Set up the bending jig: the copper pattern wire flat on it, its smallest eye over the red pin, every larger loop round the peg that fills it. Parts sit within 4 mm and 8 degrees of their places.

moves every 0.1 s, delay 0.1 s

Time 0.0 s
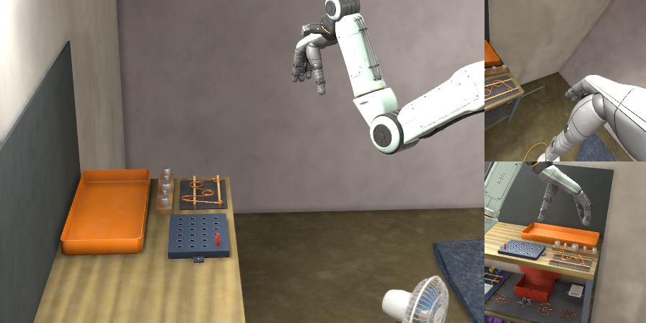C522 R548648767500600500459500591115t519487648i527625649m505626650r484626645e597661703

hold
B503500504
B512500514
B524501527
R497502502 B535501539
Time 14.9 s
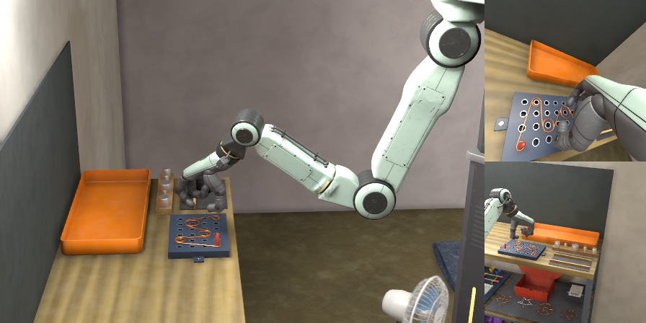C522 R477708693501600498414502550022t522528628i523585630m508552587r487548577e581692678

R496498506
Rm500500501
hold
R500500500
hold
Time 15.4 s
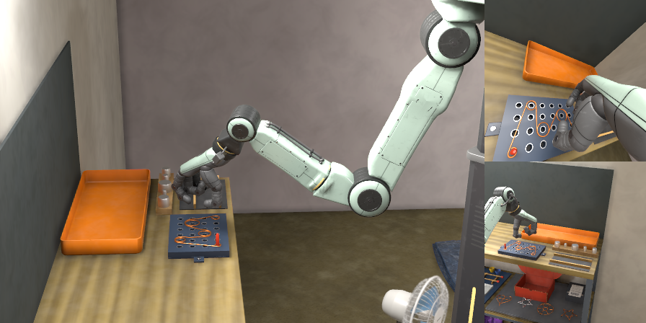C522 R475708695502600498414502550022t522528628i523585630m508552589r487548579e578691679

hold
Rt500500502i499501503
Rt501494510i498509512
Rt501479519i497524519
Rt501469517i498531514
Rt500469508i500524505
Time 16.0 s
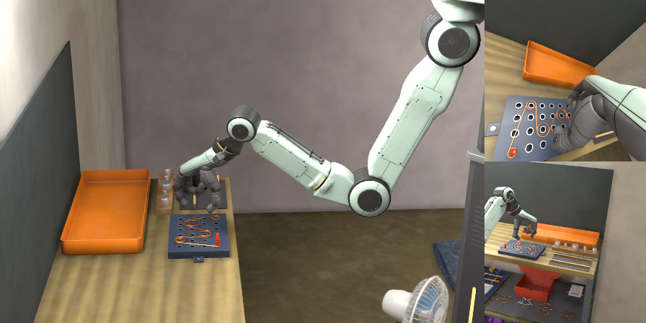C522 R475708695502600498414502550045t523514644i519604648m508552589r487548579e578691679

Rt497481501i501511500
Ri501507499
Rt497496499i500504499
hold
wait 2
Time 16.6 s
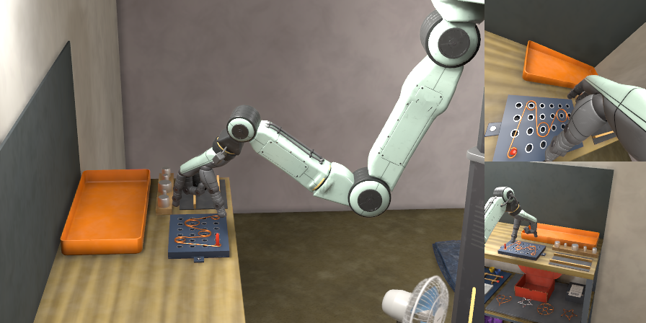C522 R475708695502600498414502550082t520487648i520625648m508552589r487548579e578691679

R498497503t500501500i500495501
R494495508t500504501i500490502
R489497516500501500500t500507501i500488501
R483499525t500509501i500488501
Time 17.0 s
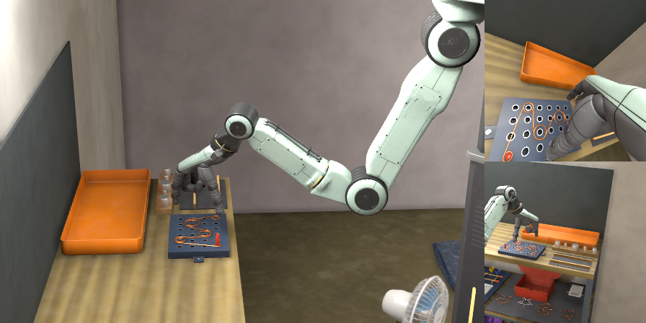C522 R474707697502600498414502550078t520489648i520620649m508552589r487548579e577690680

R477500533500503501500t500510500i500489500
R473500539501505502500t500511500i500490500
R472500541502505502500t500511500i500490500
R471500541503505503500t500511500i500490500
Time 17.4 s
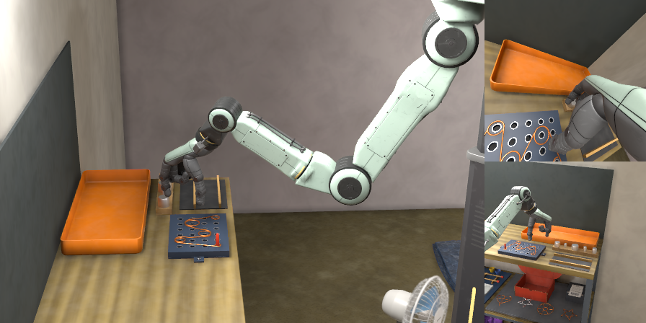C522 R463707713501600498416501555055t520503649i520603650m508552589r487548579e568686685

R473503539503505503500t500511500i500489500
R477506535502505503500t500511500i500489500
R484509523502503502500t500511500i500495500
R492510512t500510500i500495500
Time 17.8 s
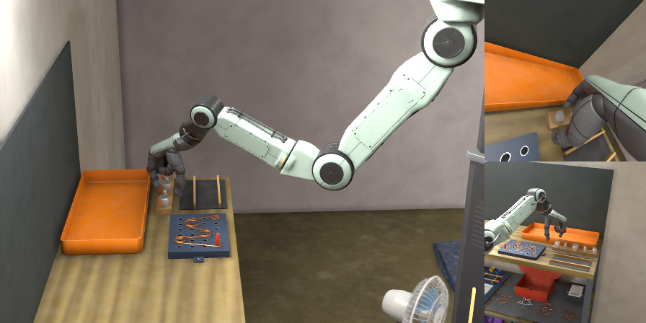C522 R451709729498600501420498561035t520516649i520589650m508552589r487548579e559679691

R497507504501501501500t500499500
Rt500502499i500492499m500500498r500500498
Rt500501500i500499500m500501500r500500501
Rt500505500m500500501r500500501
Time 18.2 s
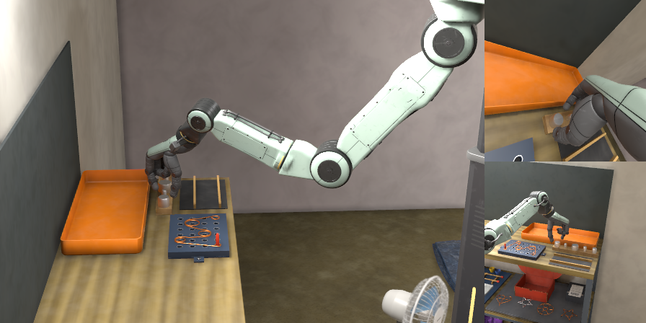C522 R450711731497600502421497561027t520521648i520584650m508552588r487548579e558678692

Rt500500501
Rt500503500i500496500m500500499r500500499
Rt499501500i499500500m500501500r500501500
Rt499503500r500501500
R500501500t500502500i500501500m500500501r500500501
R500508500t500502500
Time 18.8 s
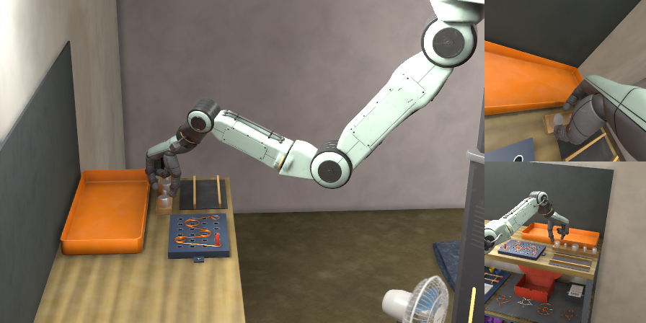C522 R450711731497600502421496561025t519525649i520585650m508553589r487549580e558678692

R500515500
R500516500
R500513500
R501507500
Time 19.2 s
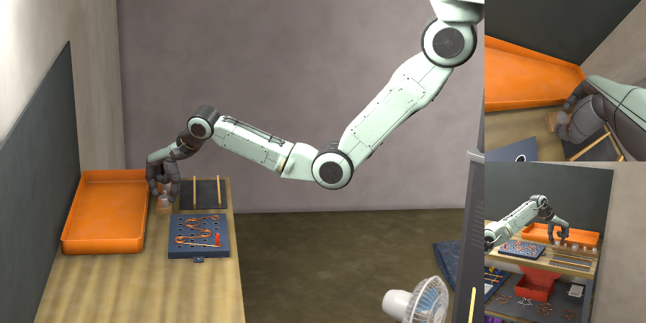C522 R450716731497600502421496561023t519527649i520585650m508552590r487548580e559679692

R501502500
hold
R500500500
Rt500502500i500498500
Rt500505500i500494500
Rt500509500i500491500
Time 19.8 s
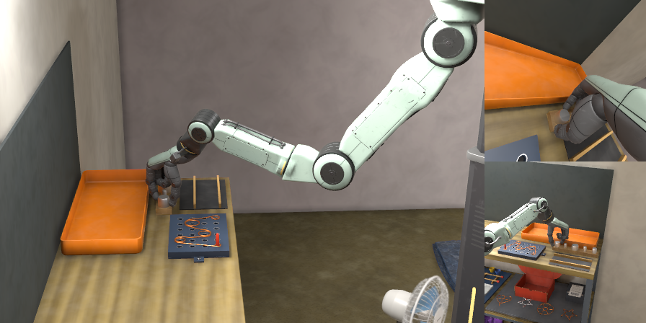C522 R450718731497600502421496561023t519527649i520585650m508552590r487548580e560679692

Rt500505500i500494500
Rt500501500i500499500
Rt501504499i501495499m500500499r500500499
Rt501509498i502490498m500500496r500500496
Rt501512497i502487497
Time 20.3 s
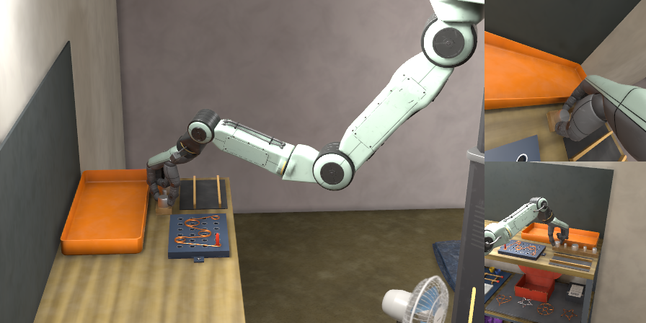C522 R450718731497600502421496561015t519532649i520580651m508552589r487548580e559679692

R500499500m500500496r500500496
R500494500t501513497i502487497m500500496r500500497
R500486499m500500496r500500497
R503475495m500500496r500500497
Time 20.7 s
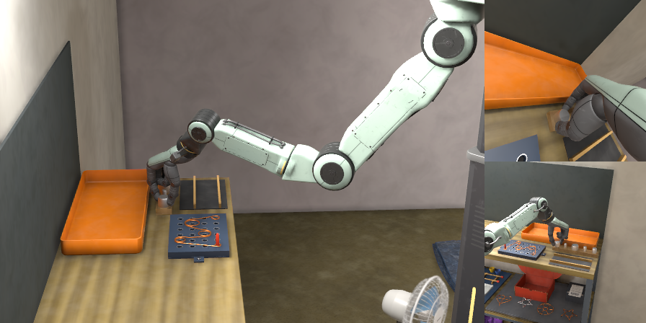C522 R450717731497600502421496561013t520533649i521578651m508553584r487549575e559679692

R508469489i501487496m500500496r500501497
R518474477
R526483466m500500497r500501497
R530492460
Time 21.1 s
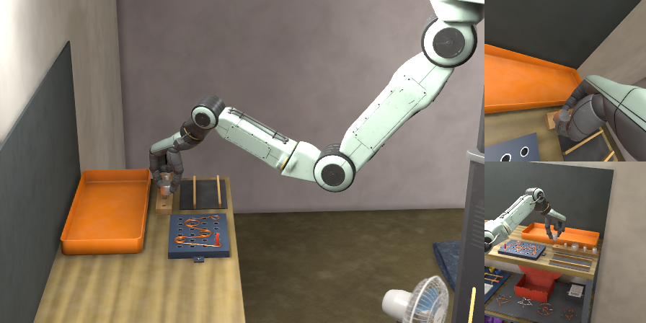C522 R454706726497600502421496561013t520533649i521578650m508553579r487549571e561680690

R531500459m500501497r500501497
R528510463
R523517469
R514518481r500501499
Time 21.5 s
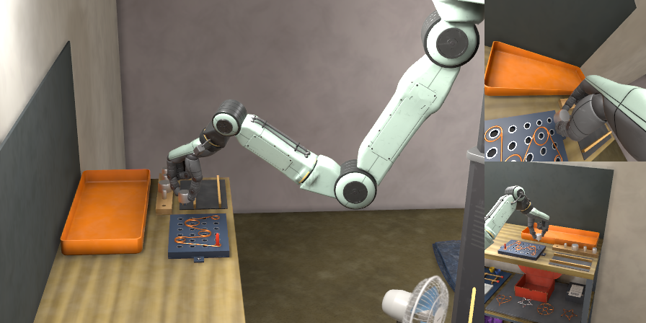C522 R466705710496600503421495561014t520533649i520578650m508553576r487550568e572688682

R506516492
R502510498
R501503500499499499500
R500499500
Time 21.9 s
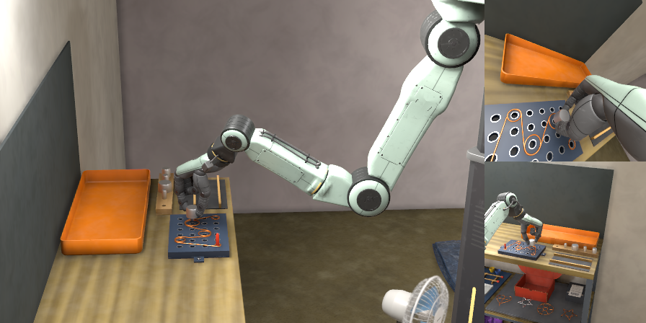C522 R471712703497600503421496561014t520533649i520578650m508554576r487551567e578691679

hold
hold
hold
R500502500
R499506501
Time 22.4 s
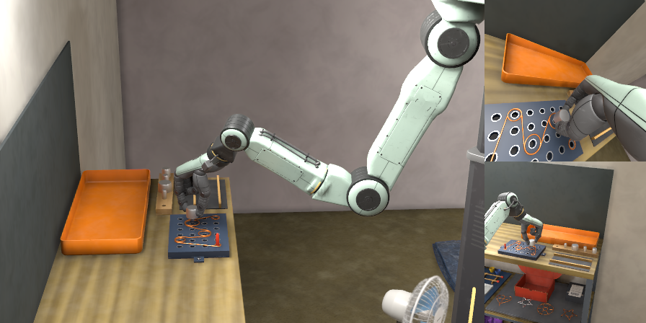C522 R471713703498600502421497561014t520533649i520578650m508554576r487551567e578690680

R499508501
R500508500
R501508500
R501507500
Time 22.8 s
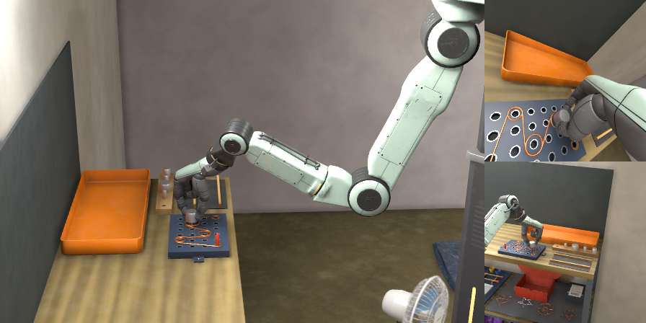C522 R471716703498600502421497561014t520533649i520578650m508554576r487551567e578691680

R500503500
hold
hold
hold
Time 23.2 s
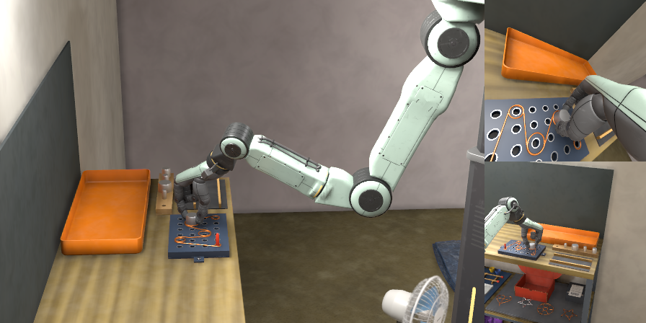C522 R471718703498600502421497561014t520533649i520578650m508554576r487551567e579691679

R500500500t500506499i501494499
R500501500t501500500i500499500
R500500500t500499500i500501500
R500498500
R500494500t500499500i500501500
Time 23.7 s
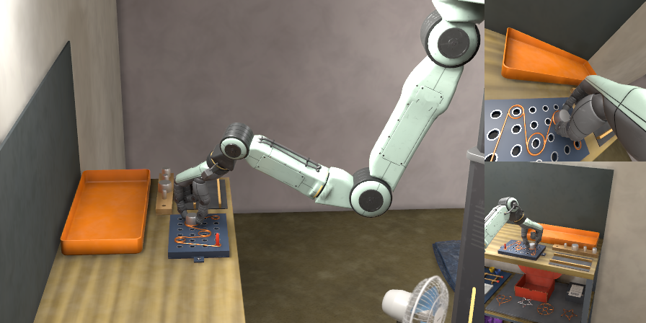C522 R471718703497600502421497561016t520531649i520579651m508554576r487551567e579691679

R500487501
R499480505t500495500i499505500m500500501r500500501
R497476511m500499506r500498506
R492480526t500497500m500498509r500497508
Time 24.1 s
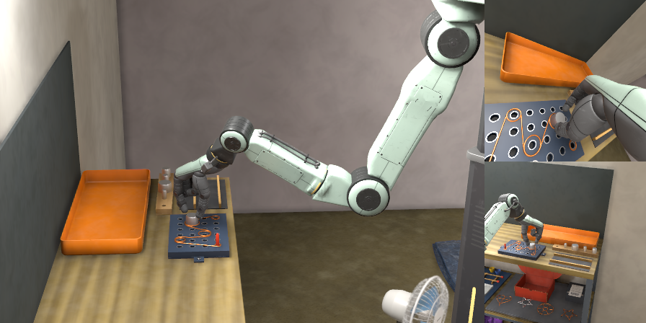C522 R470713704497600502421497561019t520530649i520581651m508554576r487551567e577690680

R488488541m500498509r500497508
R486494548m500498505r500499506
R486498549m500500503r500500504
R486500549m500501502
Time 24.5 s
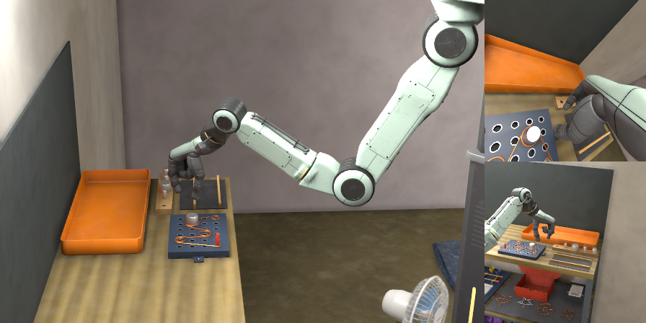C522 R465706720498600501420497561022t520526649i519585651m508551586r487548577e570686687

R486500549501501501500
R486500549m500501502r500500501
R486500549m499501502
R486500549
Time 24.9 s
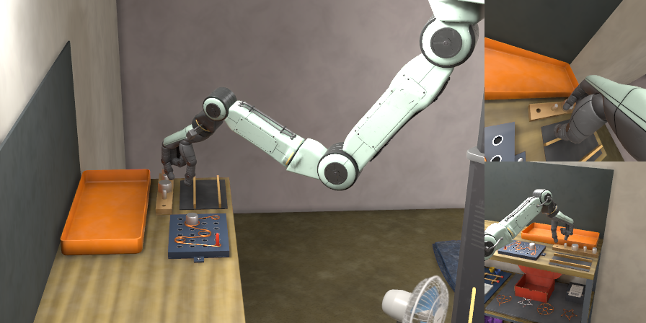C522 R460706739498600502421497561023t520526649i519585651m508552587r487548579e562680697

R486500548
R486500548
R485501548m500500501
R486504546
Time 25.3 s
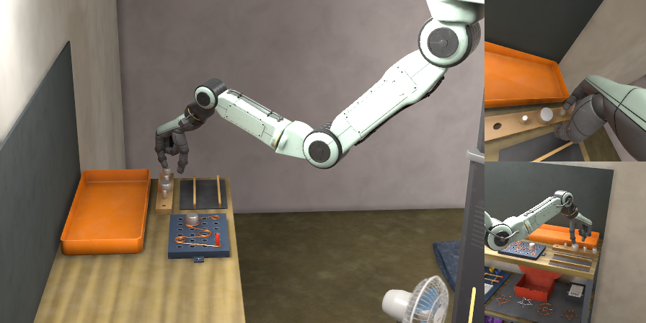C522 R453706764498600501421497561023t520526649i520585651m508552589r487548580e554670709

R488506540
R492509526
R496510513
R499508504501500501500
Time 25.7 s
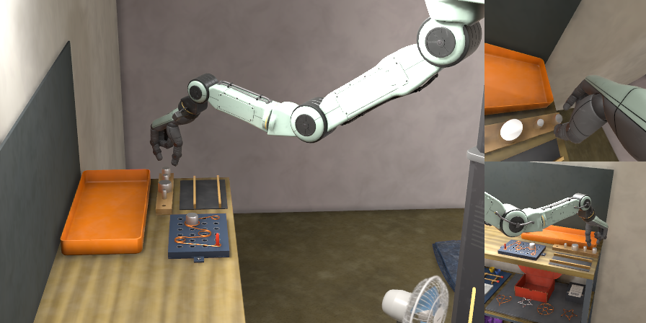C522 R448709781498600501421497561023t520526649i519585651m508552589r487548580e548658719

hold
hold
hold
hold
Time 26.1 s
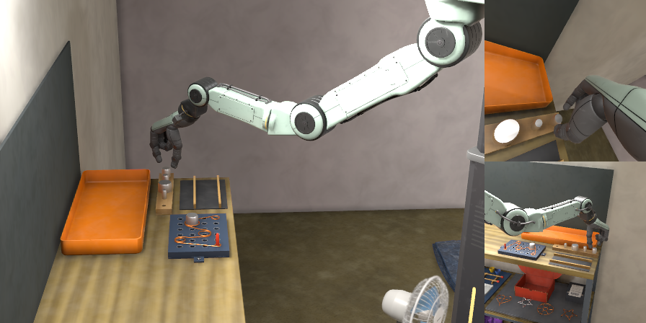C522 R447711782497600502421496561023t520526649i519585651m508552590r487548580e548658720

R499504500t500503499i501496499
R499508499t500507499i501492499m500500499r500500499
R499511499t500502500i500497500m500501500r500501500
R499514500t500501500i500498500r500501500
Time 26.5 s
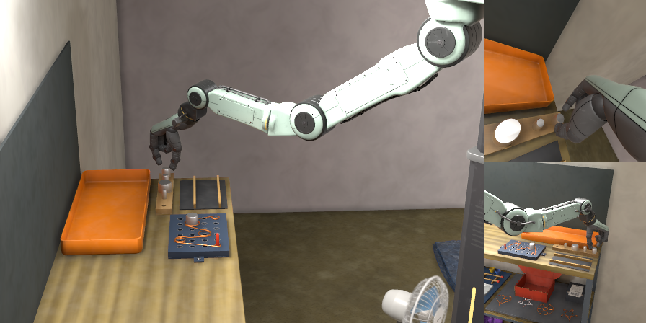C522 R447713782497600502421496561016t520531648i520580650m508552589r487548579e548658720

R500511500i500502500m500500501r500500501
R500507500
R500504500
hold
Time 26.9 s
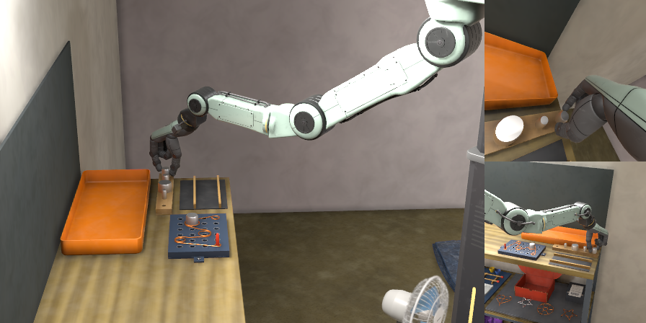C522 R447718782497600502421496561017t520531648i521582650m508552590r487549580e548657720

hold
Rt500501500i500499500
Rt500505500i500495500
Rt500508500i501492500
Rt500510500i501490500
Rt500502499i500497499m500500499r500500499
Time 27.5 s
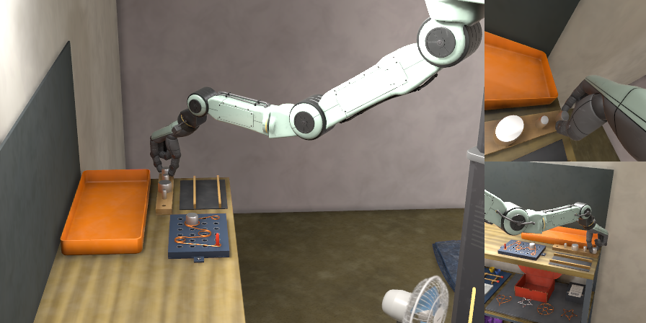C522 R447718782497600502421496561010t520535649i521577650m508552590r487549580e548657720

Rt500506498i500494498m500500497r500500497
Rt501510496i501491496m500499496r500500496
Rt501510497m500500496
R500498500t501511497i502490497m500500496r500500497
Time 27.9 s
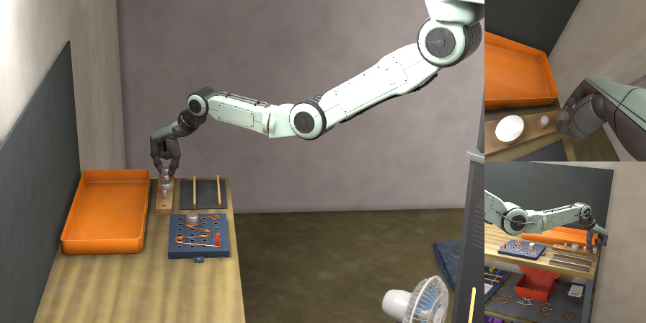C522 R447718782497600502421496561008t520536648i521576650m508552587r487549577e548657720

R500493500m500500496r500500497
R501487499m500500496r500500497
R502478495m500500496r500500497
R503471489m500500496r500501497
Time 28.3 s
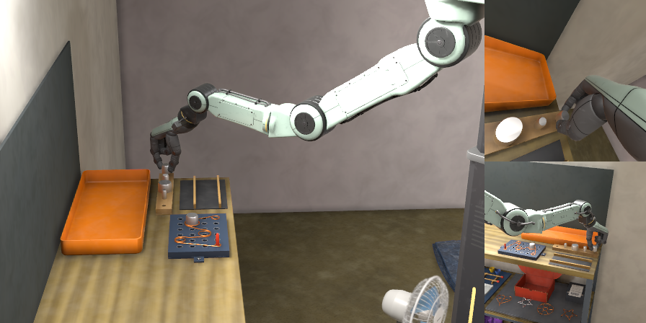C522 R447714782497600502421496561008t520536648i521576649m508552582r487549573e548658720

R508475478
R511484468m500501497r500501497
R513491460
R515496456
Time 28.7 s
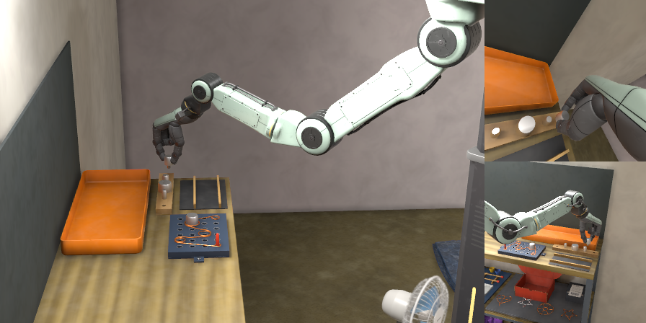C522 R451704771496600503421495561009t520536648i521576649m508553577r487550570e552665714

R516500453m500501499r500501498
R516501452
R516501452
R516500452
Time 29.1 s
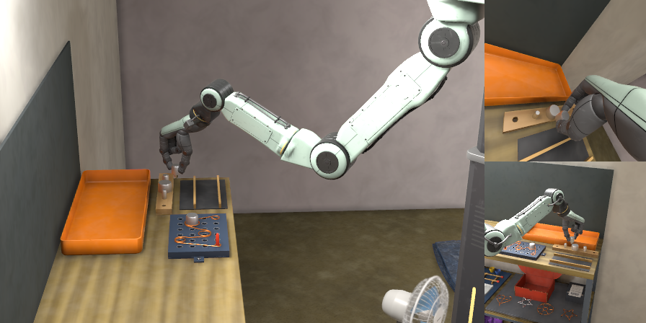C522 R458704750496600503421495561009t520536648i521576649m508554576r487551567e559676702

R516500451
R517501452
R517501452
R516500452
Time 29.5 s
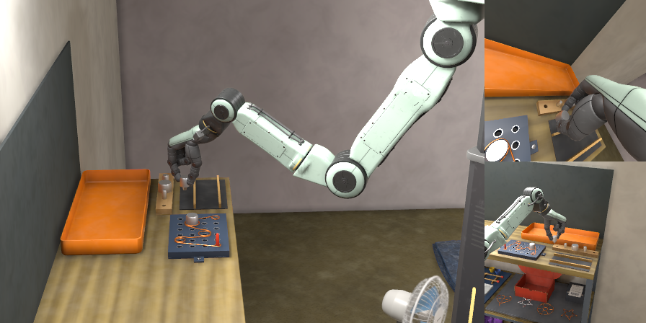C522 R465704729496600503421495561009t520536648i521576649m508554576r487551567e567684691

R516500453
R516501452
R516502452
R516502452
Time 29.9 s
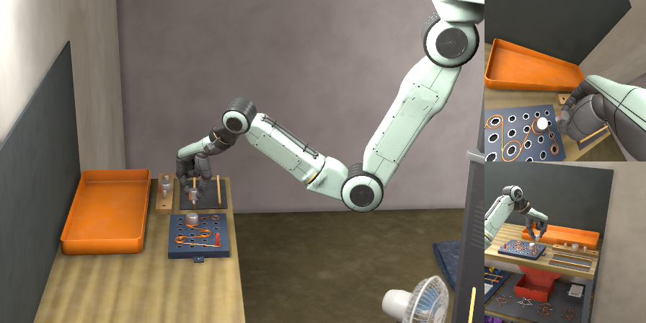C522 R471704711496600503421495561009t520536648i521576649m508554576r487551567e575689682

R515507456
R513515462
R508519474
R504517488
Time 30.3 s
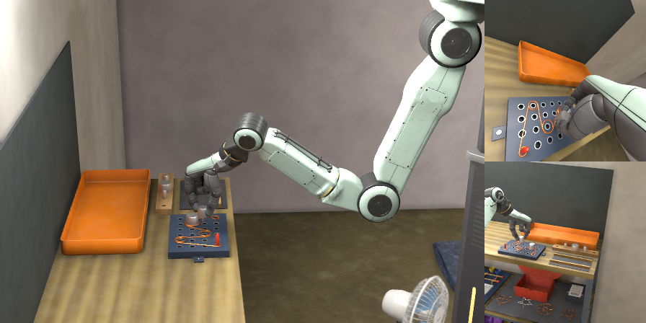C522 R478707692497600503421496561009t520536648i521576649m508554576r487551567e582692675

R501512496
hold
hold
Rt502511498r500501500
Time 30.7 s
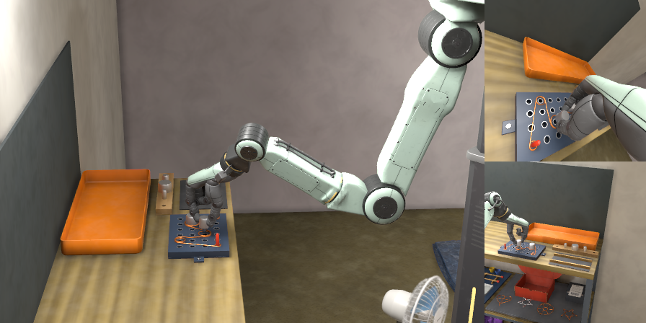C522 R479713688497600502421496561009t520536648i521576649m508554576r487551567e585693675

hold
hold
hold
R500503499500500499500
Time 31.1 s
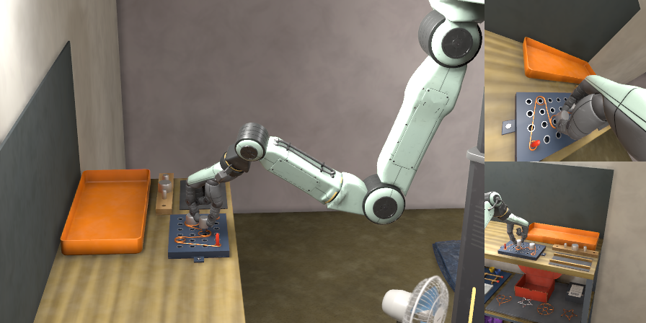C522 R479713688497600502421496561009t520537648i521576650m508554576r487552567e585693675

R500506499
R500508500501500499500
R500509500
R500508500
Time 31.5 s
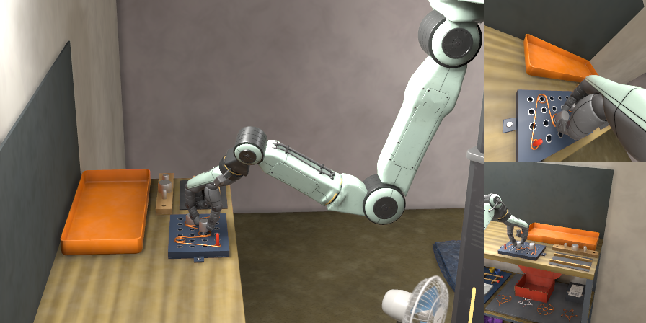C522 R479716688499600503421497561009t520537648i521576650m508554576r487552567e585693674

R500507500
R500504500
hold
hold
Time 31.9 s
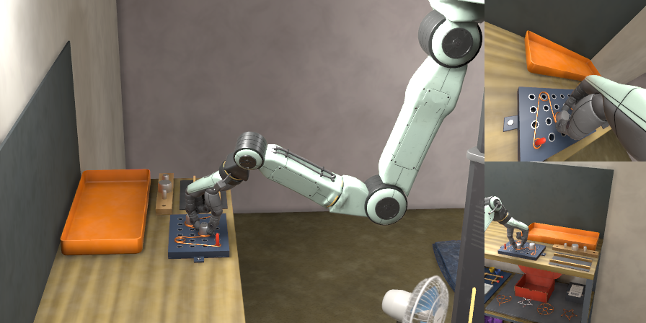C522 R479718688499600503421497561009t520537648i521576650m508554576r487552567e586694674

R500501500t501505499i501495499
Rt499500500i500499500
R500500500500500499500t500499500i500501500
R500499500
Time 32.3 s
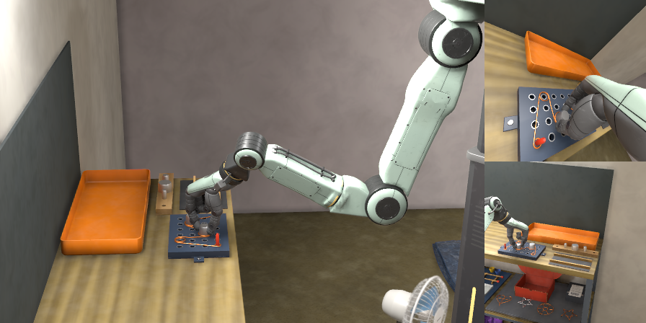C522 R479718688499600503421497561011t520536649i521577650m508554576r487552567e587694674

R500494500t501499500i500501500
R500486501
R498478506t500496500i499503500
R495475514m500499503r500499503
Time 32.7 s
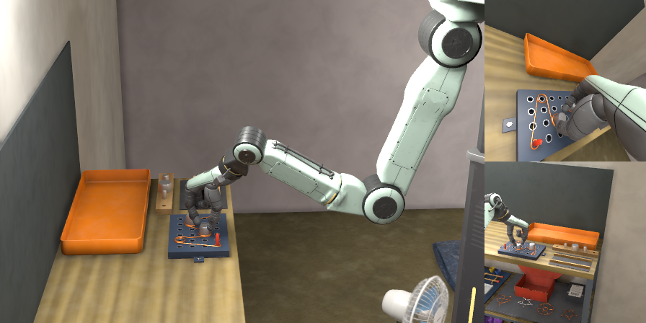C522 R479714688499600503421497561012t521534649i521578650m508554576r487552567e585693674

R489480529m500498508r500497507
R483489542i499501500m500498509r500497508
R481495549500500501500i500501500m500500505r500498508
R481498550i500501500m500502504
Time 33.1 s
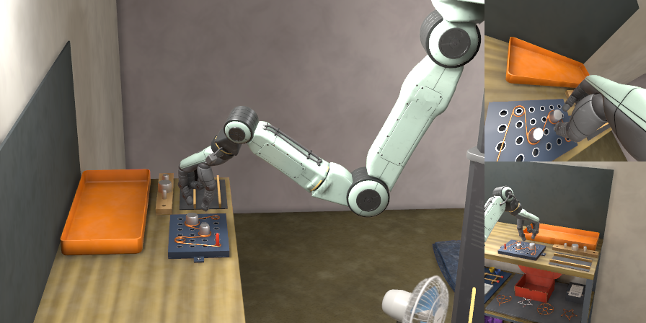C522 R473706703499600503421498561016t520531649i520581650m508552584r487549575e577690678

R482500550m500500503r500500503
R481500550500500501500t499499500m500500503r500500502
R481500550m500500502
R481500550m500500502
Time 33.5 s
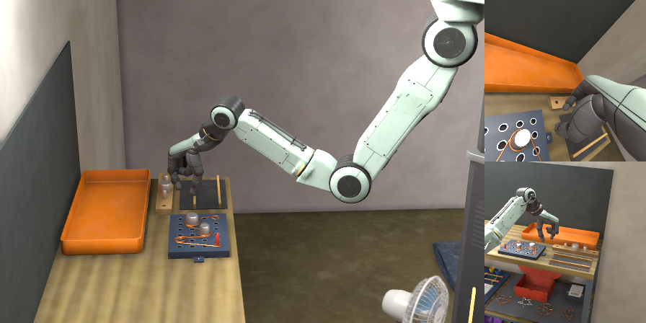C522 R465706725499600502421498561017t520531649i520582650m508552588r487548579e569686688

R481500549
R481500549501500502500
R481500550
R481501549
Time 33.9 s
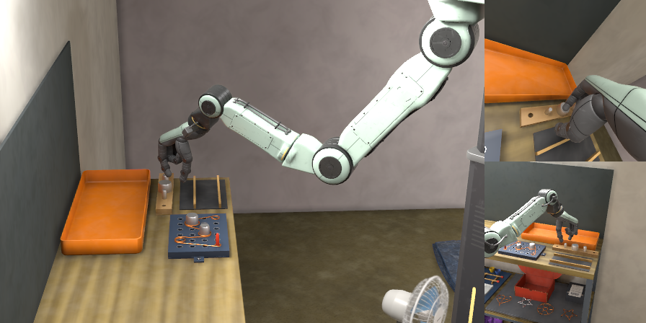C522 R456706747498600502421497561018t519530649i520582650m508552589r487548580e560678698

R482503547500500501500
R484506542
R489509528
R494511514
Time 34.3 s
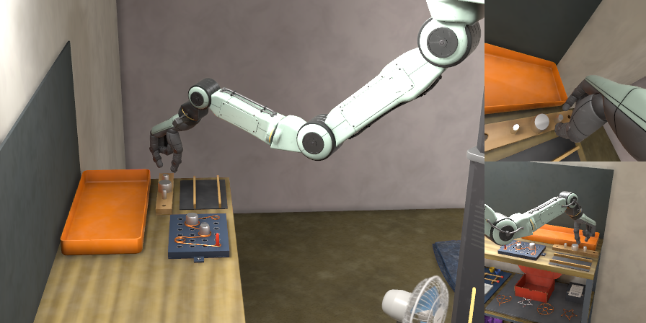C522 R449708765498600502421498561018t519530649i520582650m508552589r487548580e552667710

R498508504
hold
R500500500
hold
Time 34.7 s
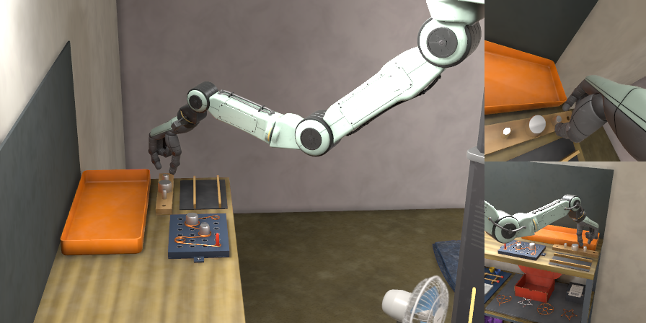C522 R448711769497600502421496561018t519530649i520582650m508552589r487548580e551665712

hold
hold
R500504500t500503500i500497500
R499508500t500504499
R500512500t500501500i499499500
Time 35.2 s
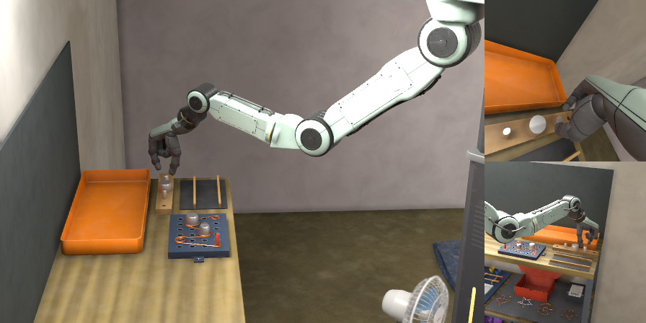C522 R448711769497600502421496561017t519531649i520582650m508552589r487548580e551665712

R500514500500500501500t500501500i500499500
R500512500t501504500i501495499m500500499r500500499
R500508500t500500501i500499500m500500501r500501500
Rt500502500i500498500m500501500r500501500
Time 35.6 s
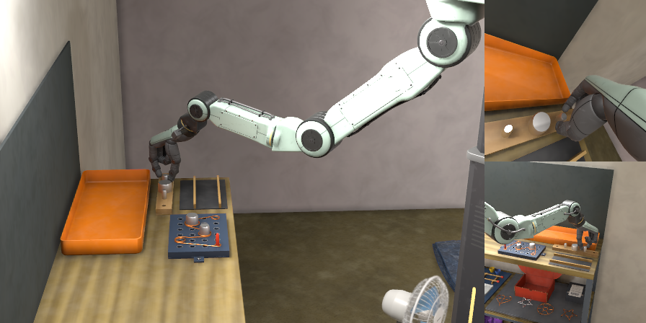C522 R447717769496600502421496561011t520535648i521578650m508552589r487548579e551666712

Rt500498500i500502500m500500501r500500501
Ri500501500
Rt500499500
Rt500502500i499500500
Rt500505500i500496500
Rt500505500
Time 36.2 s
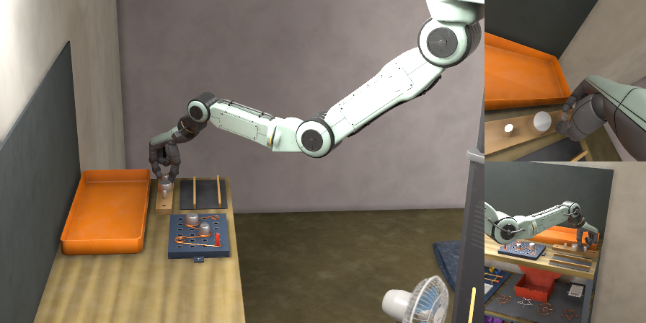C522 R447718769496600502421496561012t520534649i520579650m508552590r487548580e551666712

Rt500504500i501496500
Rt500504500i501496500
Rt500499500i500496500
Rt500501500i499500500
Rt500505499i500497499m500500499r500500499
